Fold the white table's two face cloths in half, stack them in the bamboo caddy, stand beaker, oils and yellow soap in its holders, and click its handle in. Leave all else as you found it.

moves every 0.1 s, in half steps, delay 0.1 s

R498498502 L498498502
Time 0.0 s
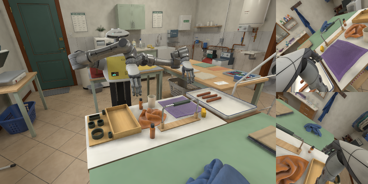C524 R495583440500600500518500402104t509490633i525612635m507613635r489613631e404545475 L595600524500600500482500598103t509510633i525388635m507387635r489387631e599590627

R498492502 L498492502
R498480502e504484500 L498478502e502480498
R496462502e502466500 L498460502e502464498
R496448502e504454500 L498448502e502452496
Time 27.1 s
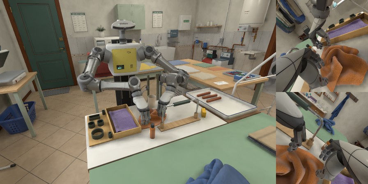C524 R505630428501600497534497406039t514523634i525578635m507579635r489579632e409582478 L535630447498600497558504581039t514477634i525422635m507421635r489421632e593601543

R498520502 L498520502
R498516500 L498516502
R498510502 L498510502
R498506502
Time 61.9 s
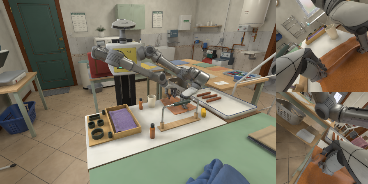C524 R562633510503600501594497534000t518548631i527562635m506561634r489558631e459545486 L578631470497600499593503538000t517459635i526446636m503446635r489449631e602600561

R498472500t503528484i494478490m500489495r500498500 L496482506t506458477
R498484502t503528484 Lt506458477
Rt503528484 L498496502t506458477
Rt503528484i489482492m500488495 Lt506458477
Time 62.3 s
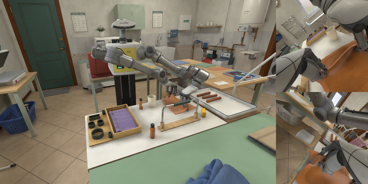C524 R562628509503600501594497534000t519549631i533559634m505561634r489556631e458541485 L578628471497600499593503538000t517459635i526446636m503446635r489449631e603599562

Rt503528484 Lt506458477
Rt503528484 Lt506458477
Rt503528484i491479490r500499500 Lt506458477
Rt503528484 Lt506458477
Rt502525486i492480491m501490495r500501500 Lt506458477
Rt500509495i494490495m501498498r500507500 Lt506458477
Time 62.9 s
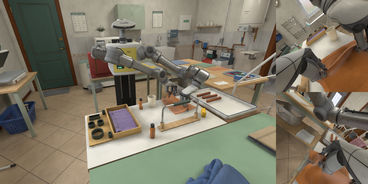C524 R562628509503600501594497534000t519549631i530561635m505561635r489556631e458541485 L578628471497600499593503538000t517459635i526446636m503446635r489449631e603599562

Rt497488502i495505499m501509500r500511500 Lt506458477
Rt496479504i498511500m500513501r500515500 Lt506458477
Rt496476504i498512500m500513501r500512500 Lt506458477
Rt497485502i499509501m500507501 Lt506458477
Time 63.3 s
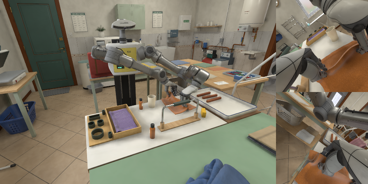C524 R562628509503600501594497534011t517540632i526566635m506568635r489567631e458541485 L578628471497600499593503538000t517459635i526446636m503446635r489449631e603599562

Rt499495500i499503500m500501500r500503500 Lt506458477
Rt500501500 Lt506458477
Ri500499500 Lt506458477
Lt506458477
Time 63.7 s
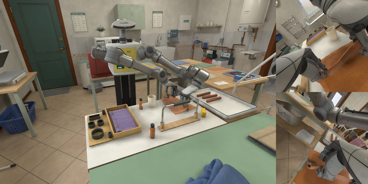C524 R562628509503600501594497534031t515527634i525574635m506574635r489574631e458541485 L578628471497600499593503538000t517459635i526446636m503446635r489449631e603599562

Lt506458477
Lt506458477
Lt506458477
L498496502t506458477
R496496502 Lt506458477
Lt506458477
Lt506458477
Lt506458477
Lt506458477
Lt506458477
R498506504 L498506500t506458477
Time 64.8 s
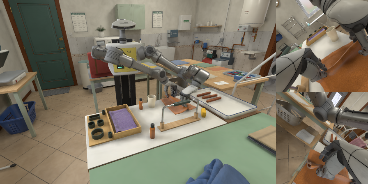C524 R562628509503600501594497534030t515527634i525574635m506574635r489574631e458540485 L578628471497600499593503538000t517459635i526446636m503446635r489449631e603599562

R496524508 L500522496t506458477
R495538510e508524504 L500530494t506458477
R496538506 L500520498t506458477
R496526502 Lt506458477
